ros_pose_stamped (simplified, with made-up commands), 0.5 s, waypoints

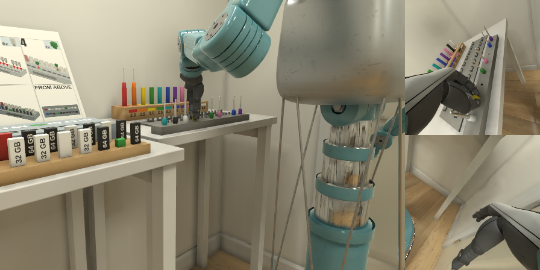R 151 -290 570, 1 0 -100, 100 1 1, 96, tips 15 -12 123, 21 106 124, 4 106 125. L 337 261 840, 0 0 -100, -85 53 0, 6, tips 16 -36 124, 23 -58 125, 6 -57 125. Base. Camera -417 802 962, 78 -59 -19, -60 -80 2
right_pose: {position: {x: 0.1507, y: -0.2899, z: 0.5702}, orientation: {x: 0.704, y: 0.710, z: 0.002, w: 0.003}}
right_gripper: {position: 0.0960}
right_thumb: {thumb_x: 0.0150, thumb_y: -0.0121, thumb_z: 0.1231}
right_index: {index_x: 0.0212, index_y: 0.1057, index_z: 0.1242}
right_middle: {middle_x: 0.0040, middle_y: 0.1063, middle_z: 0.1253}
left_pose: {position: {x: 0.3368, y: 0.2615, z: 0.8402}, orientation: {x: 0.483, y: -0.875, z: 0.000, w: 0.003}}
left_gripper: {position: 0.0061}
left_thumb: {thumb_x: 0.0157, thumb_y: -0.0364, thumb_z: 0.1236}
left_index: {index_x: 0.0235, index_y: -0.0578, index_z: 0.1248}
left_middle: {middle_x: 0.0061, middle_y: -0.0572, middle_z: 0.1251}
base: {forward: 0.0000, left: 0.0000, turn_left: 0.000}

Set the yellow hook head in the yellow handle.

right_thumb: {thumb_x: 0.0150, thumb_y: -0.0120, thumb_z: 0.1231}
right_index: {index_x: 0.0212, index_y: 0.1056, index_z: 0.1243}
left_pose: {position: {x: 0.3456, y: 0.2563, z: 0.8819}, orientation: {x: 0.491, y: -0.871, z: 0.000, w: 0.002}}
left_gripper: {position: 0.0000}
left_thumb: {thumb_x: 0.0155, thumb_y: -0.0440, thumb_z: 0.1215}
left_index: {index_x: 0.0232, index_y: -0.0538, index_z: 0.1241}
left_middle: {middle_x: 0.0058, middle_y: -0.0527, middle_z: 0.1238}
